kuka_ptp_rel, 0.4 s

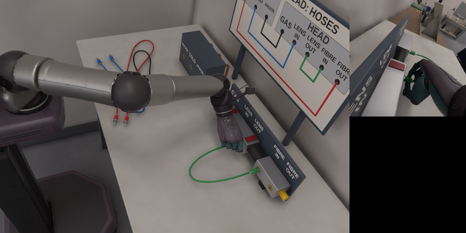R joints 41 81 60 62 73 -76 -50, 689 -263 42, 24 -3 -97, -14 -99 0, 2, tips 16 34 106, 18 58 108, 7 45 63, -10 43 56, -22 42 51. Torso joints 745. Base. Camera 189 -749 874, 31 60 -74, 93 -36 9

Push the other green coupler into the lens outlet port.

PTP_REL {A1 1.14, A2 -0.18, A3 0.48, A4 1.67, A5 -0.77, A6 0.38, A7 -0.38}
GRIP(0.0)
SET_thumb({thumb_x -0.2, thumb_y 0.2, thumb_z -1.1})
SET_index({index_x -0.6, index_y 0.0, index_z -0.1})
SET_torso({t1 1.1})
SET_base({forward 0.4, left 0.0, turn_left 0.05})
